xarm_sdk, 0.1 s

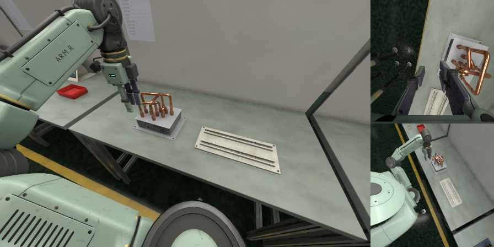R 571 262 233, 0 0 -100, 100 4 0, 34. Base. Camera 237 13 492, 71 11 -70, 16 -99 0
arm.set_servo_cartesian([571.3, 261.7, 232.8, -179.8, -0.2, 92.5])
arm.set_gripper_position(239)
base.move(0.0, 0.0, 0.0)

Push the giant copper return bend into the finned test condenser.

finish()
